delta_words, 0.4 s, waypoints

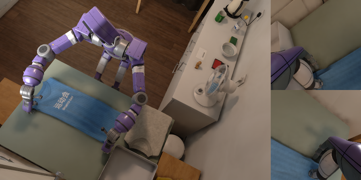R -466 1596 510, 14 94 30, -40 34 -85, 31, tips 15 24 125, 21 70 125, 4 70 125, -13 71 122. L 63 1597 262, 14 94 31, 40 -34 85, 31, tips 15 -24 125, 21 -70 126, 4 -70 125, -13 -70 122. Base. Camera 2426, 15 91 40, 99 -16 0

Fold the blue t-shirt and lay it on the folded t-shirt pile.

R left 1 up 2 open 6t500497500i500502500m500502500r500504500 L up 2 near 1 open 8t500504500i500496500m500496500r500496500 B500500500
